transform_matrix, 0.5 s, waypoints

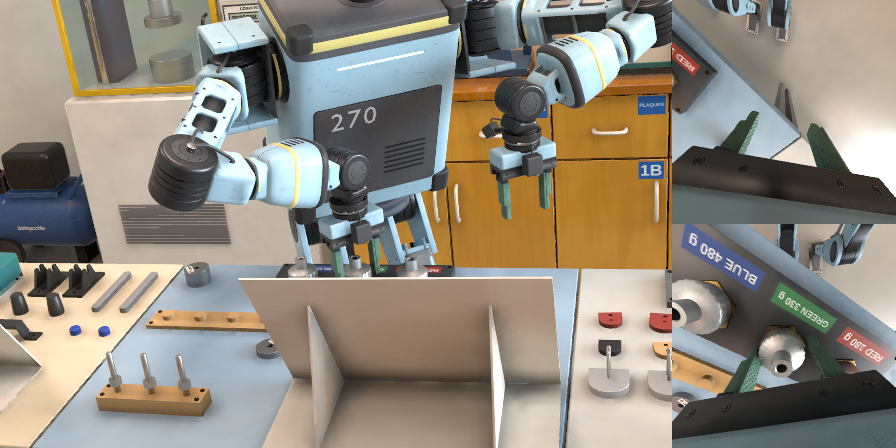R 264 -130 38, 0 0 -100, -17 99 0, 63. L 323 189 111, 0 0 -100, -1 100 0, 68. Base. Camera 1818 -601 862, -88 25 -41, 32 94 -12
right matrix: -0.985 -0.170 -0.004 0.264 -0.170 0.985 0.001 -0.130 0.004 0.001 -1.000 0.038; gripper: 0.063
left matrix: -1.000 -0.007 0.001 0.323 -0.007 1.000 0.002 0.189 -0.001 0.002 -1.000 0.111; gripper: 0.068
base: 0.000 0.000 0.000

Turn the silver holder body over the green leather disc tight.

right matrix: -0.287 -0.958 -0.001 0.263 -0.958 0.287 -0.001 -0.130 0.001 0.001 -1.000 0.038
left matrix: -1.000 -0.007 0.002 0.323 -0.007 1.000 0.001 0.190 -0.002 0.001 -1.000 0.111
